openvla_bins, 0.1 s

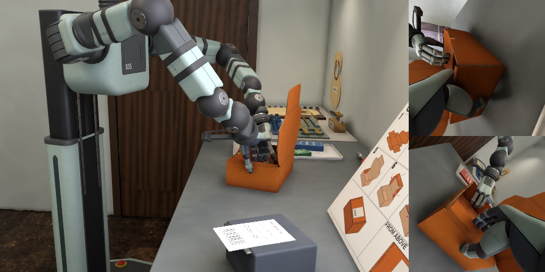R 131 73 1035, 19 90 39, 41 -44 80, 44, tips 13 11 104, 18 68 105, 3 68 105, -10 68 102. L 204 77 1208, 45 89 7, 31 -23 92, 3, tips 11 -31 102, 19 -46 103, 4 -48 103, -10 -50 101. Base. Camera 390, 1 -97 -25

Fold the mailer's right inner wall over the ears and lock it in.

128 130 129 116 126 134 130 128 130 128 128 126 128 128 127 128 128 126 128 128 128 128 128 128 128 2 128 128 128 128 128 128 128 128 128 128 128 128 128 128 128
